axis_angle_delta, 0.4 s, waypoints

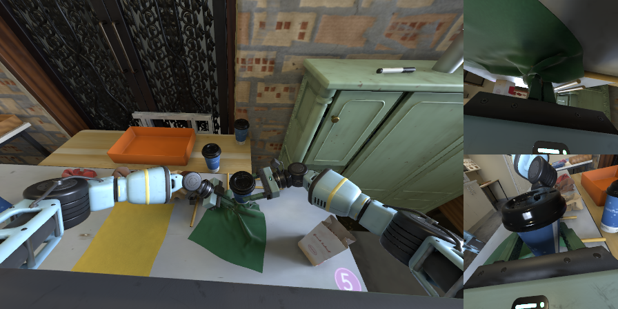R 486 -24 117, -20 95 -24, 98 21 1, 72. L 474 25 28, 0 -71 -70, 100 -1 0, 2. Base. Head 3 45. Camera 162 4 629, 71 4 -71, 5 -100 0

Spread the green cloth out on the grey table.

right position: 0.0 -0.1 0.7; rotation: 0.89 0.43 -0.14 0.4; gripper: 6.9
left position: -0.1 0.2 -0.3; rotation: 0.91 0.38 0.15 0.6; gripper: 0.1
base: 0.0 0.0 0.0
